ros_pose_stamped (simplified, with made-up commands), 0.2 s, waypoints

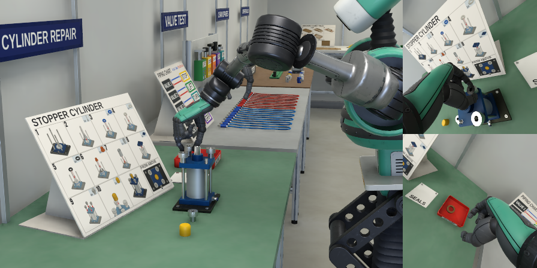R 444 -291 231, 0 0 -100, 100 -1 0, 22, tips 15 22 124, 15 73 126, 7 44 74, -10 40 66, -21 39 59. L 521 70 145, -1 1 -100, -98 -17 1, 9, tips 16 -30 124, 16 -64 125, 6 -44 70, -10 -41 61, -21 -40 55. Base. Camera 178 1563 525, 20 -96 -22, -98 -20 0
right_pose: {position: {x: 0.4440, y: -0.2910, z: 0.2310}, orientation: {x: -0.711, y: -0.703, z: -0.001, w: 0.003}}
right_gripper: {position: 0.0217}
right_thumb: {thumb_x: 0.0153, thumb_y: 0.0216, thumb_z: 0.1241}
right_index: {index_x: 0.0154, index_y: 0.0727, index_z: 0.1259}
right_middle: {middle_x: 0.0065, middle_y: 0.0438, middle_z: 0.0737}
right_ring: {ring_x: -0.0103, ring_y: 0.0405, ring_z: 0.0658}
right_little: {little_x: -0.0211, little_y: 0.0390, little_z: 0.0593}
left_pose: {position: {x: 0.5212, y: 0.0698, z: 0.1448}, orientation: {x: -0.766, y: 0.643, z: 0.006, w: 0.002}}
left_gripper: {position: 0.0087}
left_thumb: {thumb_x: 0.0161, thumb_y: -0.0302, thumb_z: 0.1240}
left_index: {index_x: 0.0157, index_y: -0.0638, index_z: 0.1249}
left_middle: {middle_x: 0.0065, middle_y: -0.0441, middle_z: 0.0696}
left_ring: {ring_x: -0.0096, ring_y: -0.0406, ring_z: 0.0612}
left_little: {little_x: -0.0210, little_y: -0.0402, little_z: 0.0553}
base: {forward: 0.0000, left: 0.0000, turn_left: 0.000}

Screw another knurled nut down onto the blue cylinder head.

right_pose: {position: {x: 0.4438, y: -0.2910, z: 0.2308}, orientation: {x: -0.711, y: -0.703, z: 0.000, w: 0.002}}
right_thumb: {thumb_x: 0.0151, thumb_y: 0.0211, thumb_z: 0.1241}
right_index: {index_x: 0.0154, index_y: 0.0718, index_z: 0.1259}
right_middle: {middle_x: 0.0065, middle_y: 0.0440, middle_z: 0.0736}
right_ring: {ring_x: -0.0104, ring_y: 0.0406, ring_z: 0.0650}
right_little: {little_x: -0.0211, little_y: 0.0397, little_z: 0.0585}
left_pose: {position: {x: 0.5228, y: 0.0698, z: 0.1464}, orientation: {x: -0.589, y: 0.808, z: 0.002, w: 0.000}}
left_gripper: {position: 0.0000}
left_thumb: {thumb_x: 0.0165, thumb_y: -0.0461, thumb_z: 0.1191}
left_index: {index_x: 0.0182, index_y: -0.0493, index_z: 0.1200}
left_middle: {middle_x: 0.0064, middle_y: -0.0441, middle_z: 0.0676}
left_ring: {ring_x: -0.0096, ring_y: -0.0406, ring_z: 0.0595}
left_little: {little_x: -0.0203, little_y: -0.0406, little_z: 0.0545}
